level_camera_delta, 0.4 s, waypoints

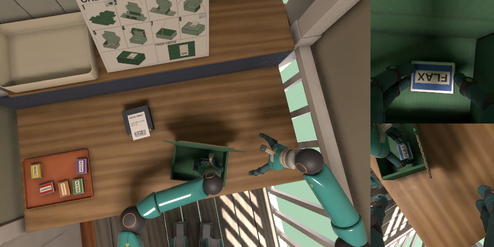R 287 873 9, -29 95 9, 37 3 93, 126, tips 0 -75 145, 12 74 146, -12 74 147. L 112 1055 -31, 3 96 27, 99 1 -12, 58, tips 0 39 145, 12 -33 146, -12 -38 147. Base. Camera 1089, 1 99 14, 100 -1 0

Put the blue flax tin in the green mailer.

R500501501500500500486t500512500i500487500m500488500 L499506500499500499485t500496500i500502500m500504500 B500500500
